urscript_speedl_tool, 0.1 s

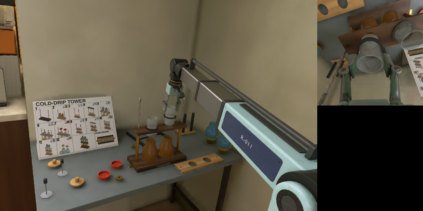R 97 377 1105, -6 99 16, -95 0 -31, 53. Camera 1433, 3 32 95, 100 -9 0

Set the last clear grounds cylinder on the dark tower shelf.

speedl(in_tool([0.004, 0.000, 0.021, 0.00, 0.00, 0.00]), a=5)
rq_move(145)
